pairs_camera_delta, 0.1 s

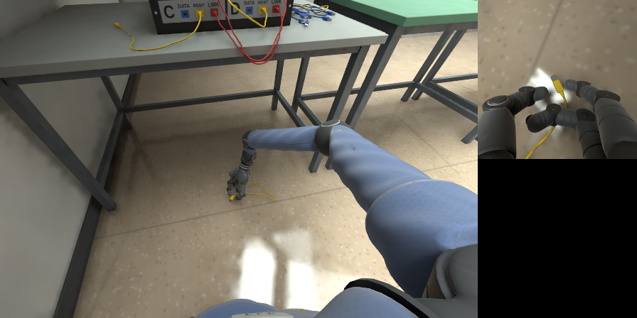R -27 204 1169, -31 87 38, -49 -49 72, 3, tips 0 -27 169, 15 22 178, -15 -25 119. Base. Head -14 46. Camera 1021, 0 -69 -73

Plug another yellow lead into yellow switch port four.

position x=-1 y=+2 z=-1 rotation rx=-5.1 ry=-2.2 rz=+3.5 grip=-1 thumb thumb_x=+0 thumb_y=+0 thumb_z=+0 index index_x=+0 index_y=-1 index_z=+0 middle middle_x=+0 middle_y=+0 middle_z=+0 | base forward=+0 left=+0 turn_left=+0.0 | head pan=+0.1 tilt=+0.0
